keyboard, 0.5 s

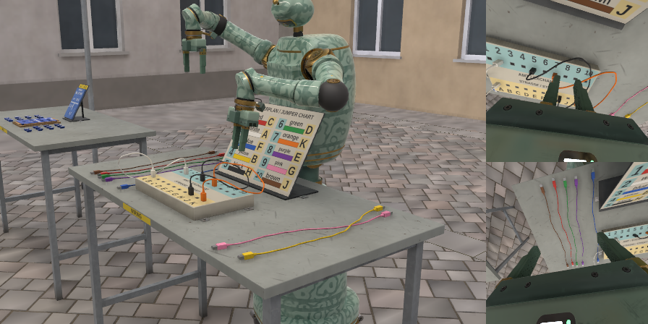R -195 161 2172, 0 100 0, 60 0 -80, 110. L -17 372 1698, -16 99 -7, 59 4 -81, 27. Base. Camera 1395, 0 24 97, 100 1 0

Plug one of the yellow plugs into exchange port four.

L> d124 s63 i11 l16
